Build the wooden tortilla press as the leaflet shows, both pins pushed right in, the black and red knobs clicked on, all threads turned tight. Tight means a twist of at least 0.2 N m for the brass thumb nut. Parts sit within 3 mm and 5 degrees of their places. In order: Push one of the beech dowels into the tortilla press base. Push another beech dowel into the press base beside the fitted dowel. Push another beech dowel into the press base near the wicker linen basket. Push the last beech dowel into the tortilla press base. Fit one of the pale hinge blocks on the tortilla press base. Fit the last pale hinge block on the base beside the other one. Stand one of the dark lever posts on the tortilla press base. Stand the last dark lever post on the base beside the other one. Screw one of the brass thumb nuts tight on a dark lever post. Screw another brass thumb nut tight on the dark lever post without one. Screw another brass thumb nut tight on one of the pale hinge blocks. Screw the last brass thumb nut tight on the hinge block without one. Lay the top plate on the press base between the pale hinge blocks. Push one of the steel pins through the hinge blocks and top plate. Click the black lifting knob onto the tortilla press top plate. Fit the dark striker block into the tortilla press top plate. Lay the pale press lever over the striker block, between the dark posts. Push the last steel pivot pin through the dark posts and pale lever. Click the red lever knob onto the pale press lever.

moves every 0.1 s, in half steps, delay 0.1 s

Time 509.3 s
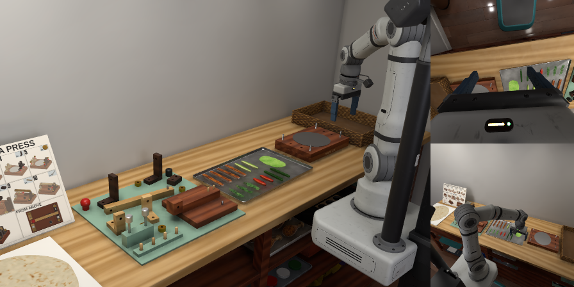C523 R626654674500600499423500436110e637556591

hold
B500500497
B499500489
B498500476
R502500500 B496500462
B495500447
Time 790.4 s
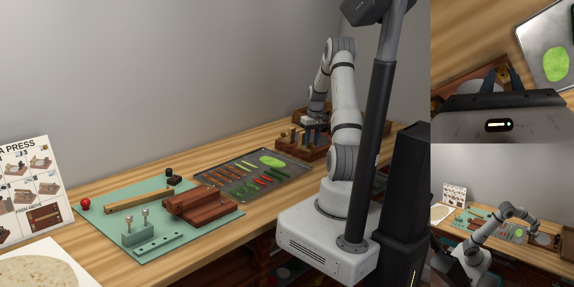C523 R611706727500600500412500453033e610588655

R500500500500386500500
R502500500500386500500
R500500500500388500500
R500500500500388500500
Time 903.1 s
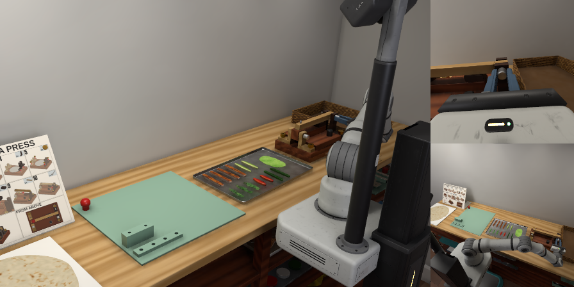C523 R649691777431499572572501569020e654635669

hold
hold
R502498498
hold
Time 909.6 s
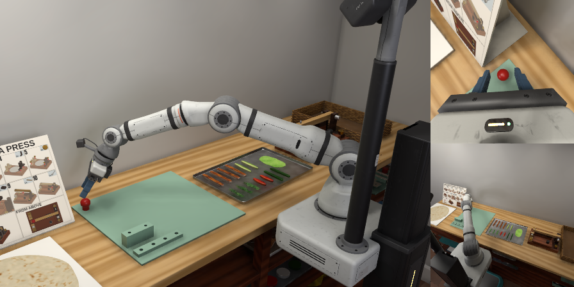C523 R397706607451587492484500599054e513627598

R500528500
R500542500
R500546500
R502544500
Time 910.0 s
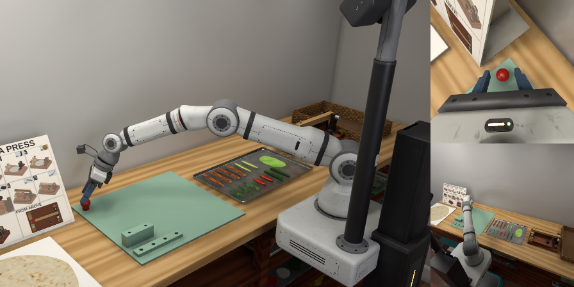C523 R397713607451587492484501599054e513630598

R500532500
R500518500
hold
hold
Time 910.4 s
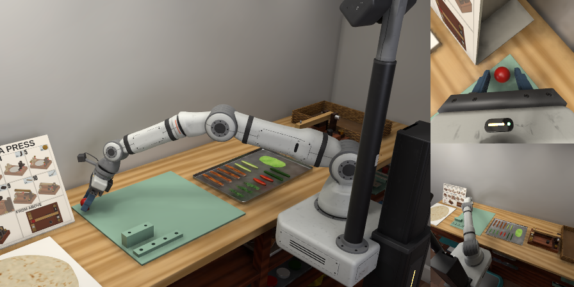C523 R397719607451587492484500599054e511634598

R500498500500500500460
R500498500500500500460
R500498500500500500460
R502498500500500500460
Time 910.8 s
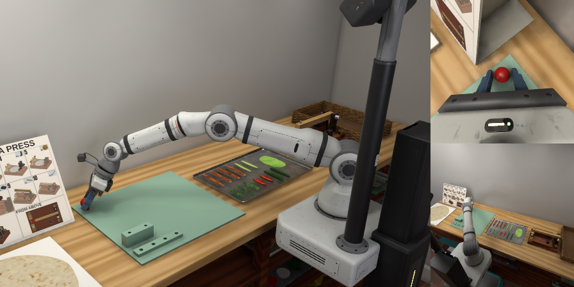C523 R397719607451587492484500599037e511634598

R502500500500500500466
hold
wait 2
R504488504500502500500
R513472509500504500500
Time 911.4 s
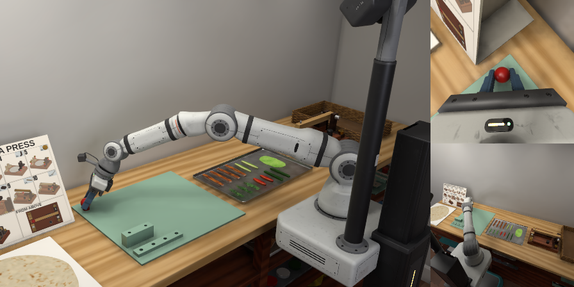C523 R397719607451587492484500599032e512634598

R535450522500508500500
R558436539500512500500
R577432552500516500500
R587438560500518498500
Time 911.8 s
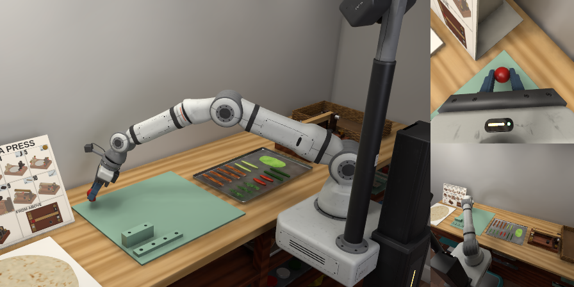C523 R404709612450586495490500600032e516619600

R594446565500520498500
R600452569500520498500
R602458569500522498500
R602464569500522500500
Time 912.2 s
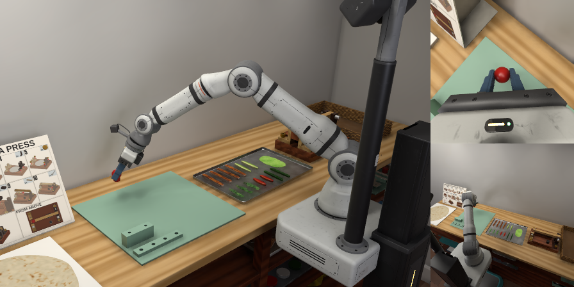C523 R424697626450587502504501600032e530597604

R602468571500520500500
R604468571500520498500
R604472571500520498500
R604474571500520498500
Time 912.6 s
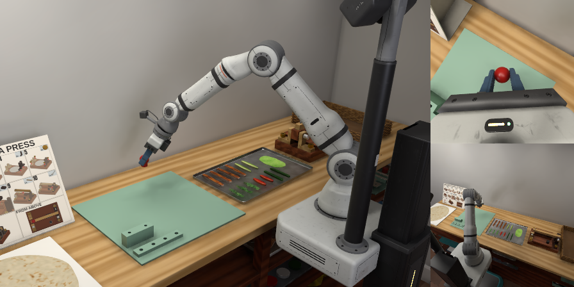C523 R446690641451587509520501598032e544583608

R606476573500520498500
R606478573500522500500
R606480573502522500500
R606482573500520498500
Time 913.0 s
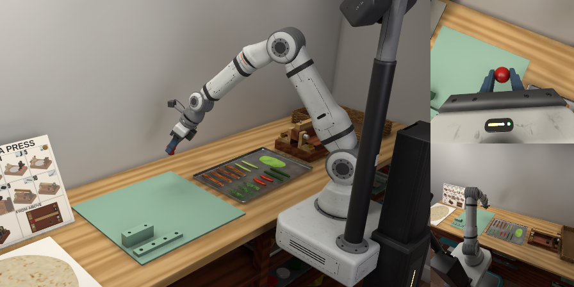C523 R469684656453587517535501594032e559574611

R606484575500520498500
R606484575500520498500
R606484573500520500500
R608486572502520500500
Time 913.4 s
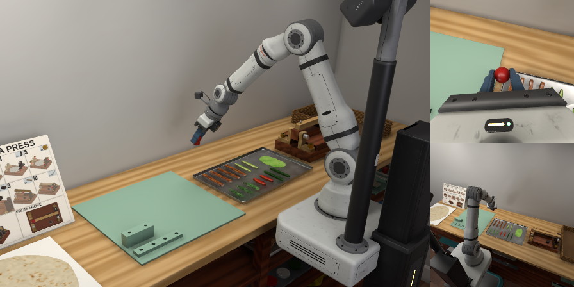C523 R492681672456587523549501587032e571568613

R608488574502522498500
R608490574500522498500
R608492574500522500500
R608492572500522500500
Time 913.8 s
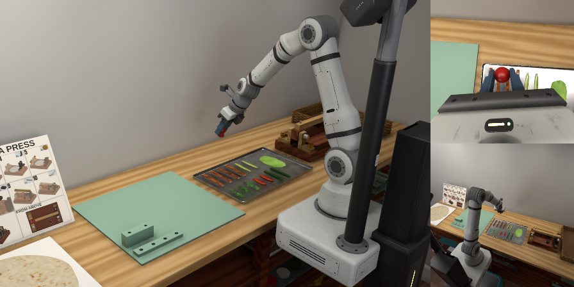C523 R515678687461587530562501579032e582565615

R608490572500522498500
R608492572502522498500
R608492574502522500500
R610494574500524500500
